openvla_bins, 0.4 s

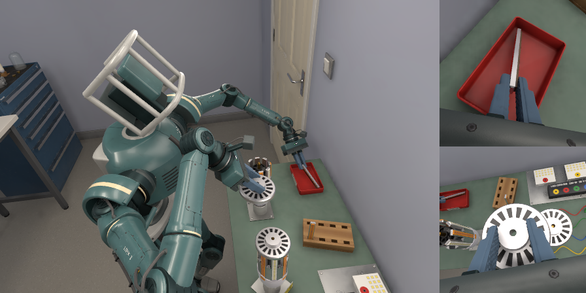R 97 93 726, 70 48 53, 16 62 -77, 36. L 379 90 1282, 36 93 -9, -91 33 -25, 10. Base. Camera 964, -11 -77 -63

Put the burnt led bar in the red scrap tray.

128 128 128 128 128 128 3 128 141 143 128 128 128 18 128 128 128
